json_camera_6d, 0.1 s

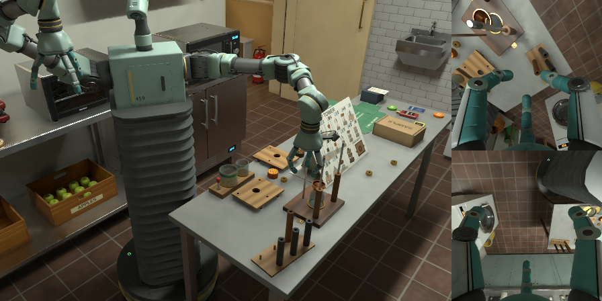R -476 -201 1126, 1 86 51, 96 -15 24, 142, tips 0 -82 147, 71 41 147, -71 41 147. L 269 61 1292, 1 86 51, 61 40 -69, 53, tips 0 35 147, 30 -17 147, -30 -17 147. Base. Camera 1001, -1 -86 -51
{"right": {"position": [-0.476, -0.201, 1.126], "rotation": [-0.281, -0.486, 0.828, 0.960, -0.149, 0.238], "gripper": 0.142, "thumb": [0.000, -0.082, 0.147], "index": [0.071, 0.041, 0.147], "middle": [-0.071, 0.041, 0.147]}, "left": {"position": [0.269, 0.061, 1.292], "rotation": [0.795, -0.320, 0.516, 0.607, 0.402, -0.685], "gripper": 0.053, "thumb": [0.000, 0.035, 0.147], "index": [0.030, -0.017, 0.147], "middle": [-0.030, -0.017, 0.147]}, "base": [0.000, 0.000, 0.000]}

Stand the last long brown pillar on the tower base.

{"right": {"position": [-0.476, -0.201, 1.126], "rotation": [-0.281, -0.486, 0.827, 0.960, -0.149, 0.238], "gripper": 0.142, "thumb": [0.000, -0.082, 0.147], "index": [0.071, 0.041, 0.147], "middle": [-0.071, 0.041, 0.147]}, "left": {"position": [0.242, 0.125, 1.300], "rotation": [0.795, -0.313, 0.521, 0.607, 0.402, -0.686], "gripper": 0.053, "thumb": [0.000, 0.035, 0.147], "index": [0.030, -0.017, 0.147], "middle": [-0.030, -0.017, 0.147]}, "base": [0.000, 0.000, 0.000]}
